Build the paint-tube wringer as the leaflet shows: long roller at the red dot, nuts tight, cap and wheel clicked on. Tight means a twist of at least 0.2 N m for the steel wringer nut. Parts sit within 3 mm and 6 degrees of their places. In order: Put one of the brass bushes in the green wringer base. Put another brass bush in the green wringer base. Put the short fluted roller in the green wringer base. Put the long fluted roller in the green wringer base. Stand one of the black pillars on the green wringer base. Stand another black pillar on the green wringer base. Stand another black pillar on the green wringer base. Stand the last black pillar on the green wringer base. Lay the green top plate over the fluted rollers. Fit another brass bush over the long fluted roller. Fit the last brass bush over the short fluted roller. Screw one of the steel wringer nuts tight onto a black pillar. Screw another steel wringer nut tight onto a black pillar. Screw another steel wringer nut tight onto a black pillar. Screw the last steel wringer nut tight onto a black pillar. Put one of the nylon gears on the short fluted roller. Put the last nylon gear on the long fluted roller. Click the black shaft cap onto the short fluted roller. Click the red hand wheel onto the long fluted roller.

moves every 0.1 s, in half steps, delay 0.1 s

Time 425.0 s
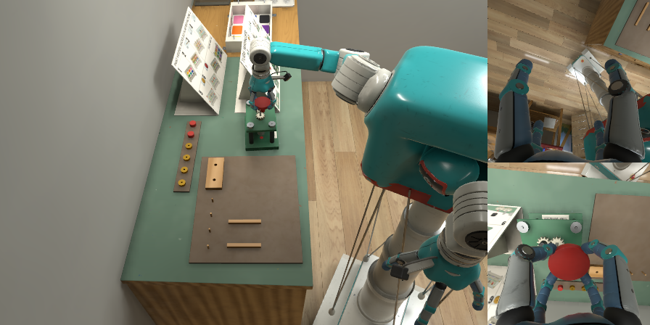C551 R498739517500600500431500427052t500468623i533500622m500533622r468500623e570696506 L567666317500600500412500548126t500573623i573500623m500427623r427500623e637629302

R490512531
R497518512
R499514502e499514493
hold
R502500501
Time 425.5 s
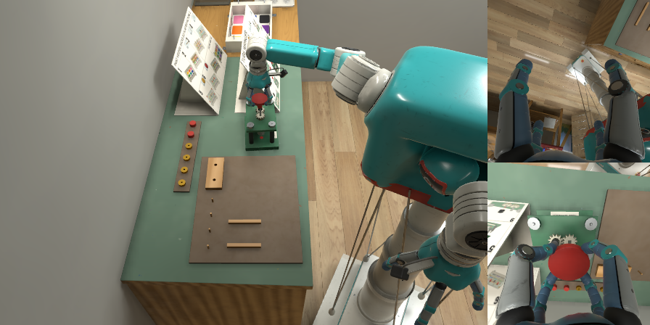C551 R496743522500600500431500427052t500468623i533500622m500533622r468500623e567696507 L567666317500600500412500548126t500573623i573500623m500427623r427500623e637629302

hold
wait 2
R503500499
R503502499
R503508499
R503510499
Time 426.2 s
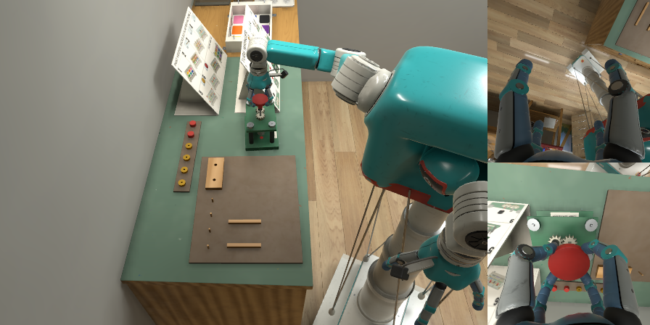C551 R497743522500600500431500427052t500468623i533500622m500533622r468500623e567696507 L567666317500600500412500548126t500573623i573500623m500427623r427500623e637629302

R500510500
R500508500
R500506500
hold
R500500500
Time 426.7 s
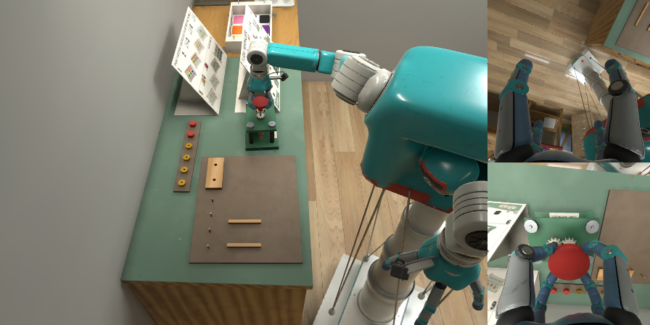C551 R497746522500600500431500427052t500468623i533500622m500533622r468500623e567698506 L567666317500600500412500548126t500573623i573500623m500427623r427500623e637629302

hold
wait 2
R500508500
R500518500
R500526500
R500528500
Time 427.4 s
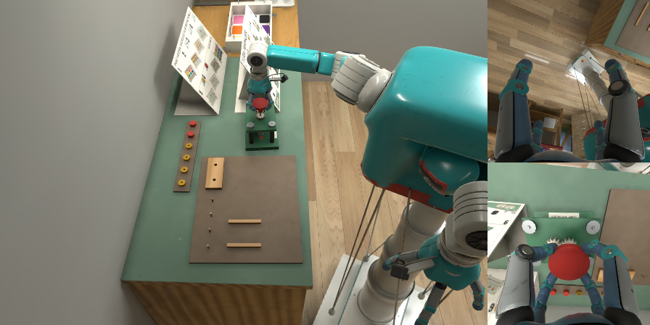C551 R497749522500600500431500427052t500468623i533500622m500533622r468500623e567699506 L567666317500600500412500548126t500573623i573500623m500427623r427500623e637629302

R502526501
R502518501
R502518501
R500522500
R500526500
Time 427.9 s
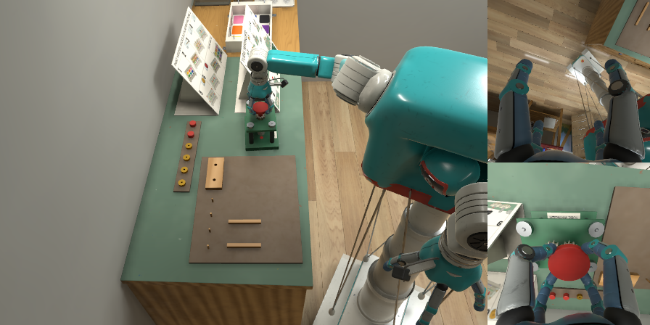C551 R497753522499600500431500427052t500468623i533500622m500533622r468500622e567700505 L568666317500600500412500548126t500573623i573500623m500427623r427500623e637629302

R502526501
R503526499
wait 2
R502518501
R502512501
R500504500
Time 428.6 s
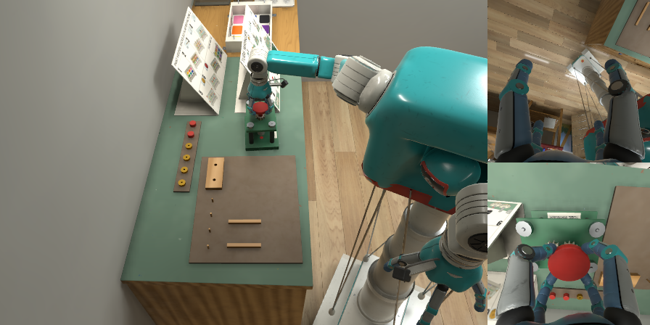C551 R497753522499600501432500427052t500468622i533500622m500533622r468500622e567700505 L568666317500600500412500548126t500573623i573500623m500427623r427500623e637629302

R501496498
R502492501
R502490501
hold
hold
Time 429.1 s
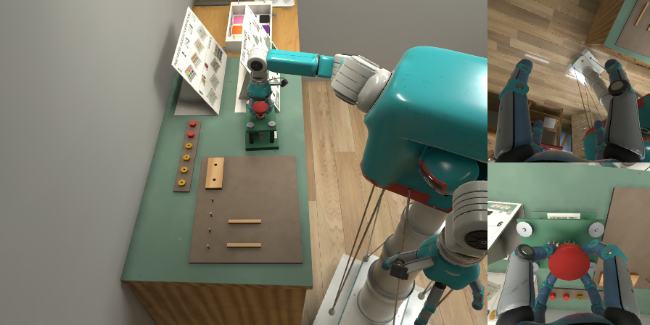C551 R497753522500600500431500427052t500468623i533500622m500533622r468500623e567700505 L567666317500600500412500548126t500573623i573500623m500427623r427500623e637629302

R500496500t500521491i470500487m500470487r530500486
R500500500t500508498i489500497m500489497r511500497
Rt500499500i501500500m500501500r499500500
Rt500498500i502500500m500502500r498500500
Rt500497500i502500500m500503500r497500500
R500498500t500497500i503500500m500503500r497500500
R500496500t500495500i505500500m500505500r495500500
R500494500
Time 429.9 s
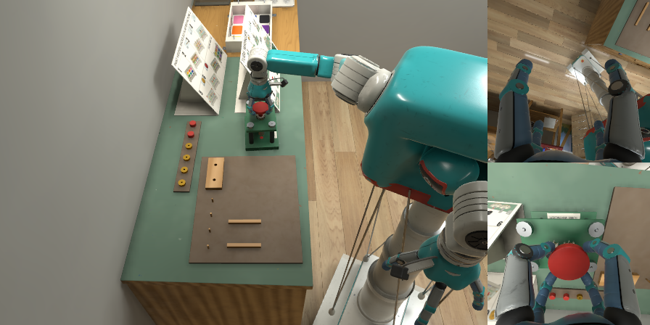C551 R497753522500600500431500427059t500464623i536500623m500537623r464500623e567700505 L567666317500600500412500548126t500573623i573500623m500427623r427500623e637629302

hold
hold
hold
R502490501
R500478500
R501462498
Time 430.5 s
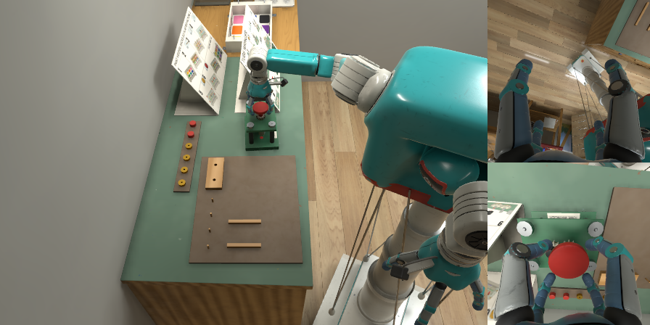C551 R497752522500600500431500427067t500460623i540500623m500540623r460500623e567699505 L567666317500600500412500548126t500573623i573500623m500427623r427500623e637629302

R503452497
R508442488e508486506
R515440478
R516444474
R515452478
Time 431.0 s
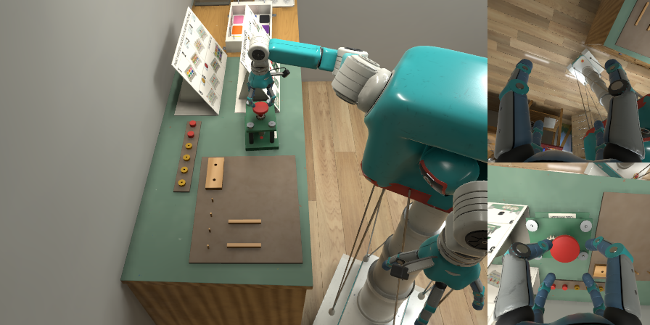C551 R498739520500600500431500427067t500460623i541500623m500541623r460500623e569695507 L567666317500600500412500548126t500573623i573500623m500427623r427500623e637629302

R511466485
R506478492
hold
R501494498
hold
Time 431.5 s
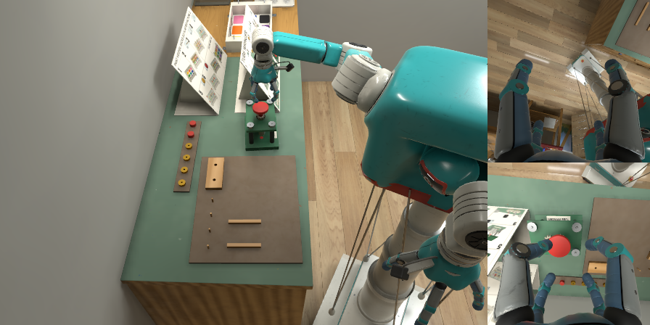C551 R501731516500600500431500427067t500460623i541500623m500541623r460500623e571693508 L567666317500600500412500548126t500573623i573500623m500427623r427500623e637629302

hold
hold
hold
hold
hold
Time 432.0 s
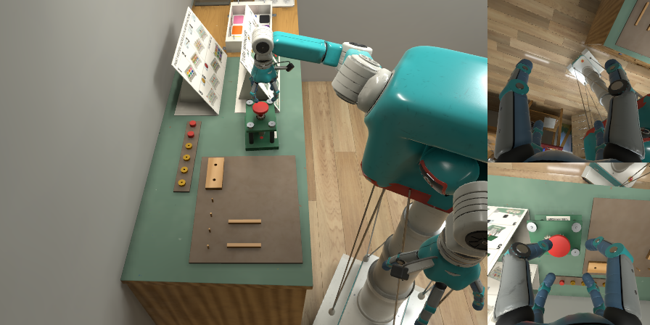C551 R501731516500600500431500427067t500460623i541500623m500541623r460500623e571693508 L567666317500600500412500548126t500573623i573500623m500427623r427500623e637629302

hold
hold
hold
hold
hold
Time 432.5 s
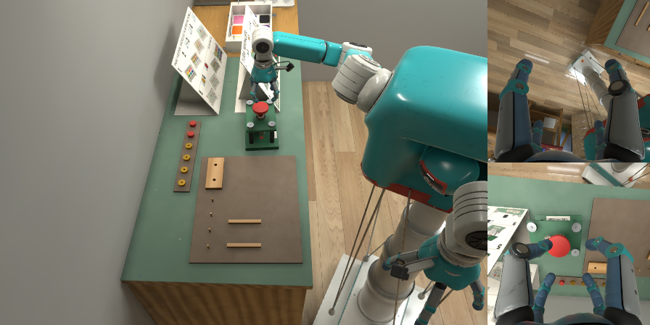C551 R501731516500600500431500427067t500460623i541500623m500541623r460500623e571693508 L567666317500600500412500548126t500573623i573500623m500427623r427500623e637629302

done
